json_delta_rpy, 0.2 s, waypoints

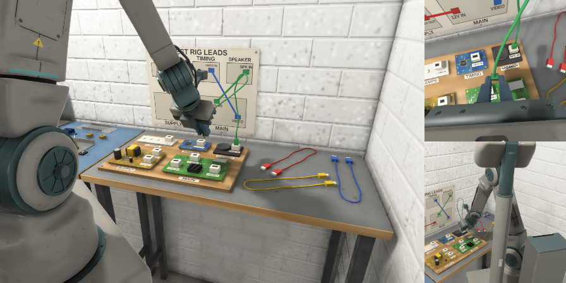R 508 172 914, 54 23 -81, 40 -92 0, 14. Base. Camera 50 -413 1204, 59 70 -40, 76 -65 -1

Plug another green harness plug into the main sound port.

{"arm": {"position": {"x": -20.3, "y": 10.7, "z": -16.7}, "rotation": {"roll": 2.2, "pitch": -3.7, "yaw": 7.4}, "grip": 0.00}, "base": {"forward": -0.2, "left": 0.0, "turn_left": 0.0}}
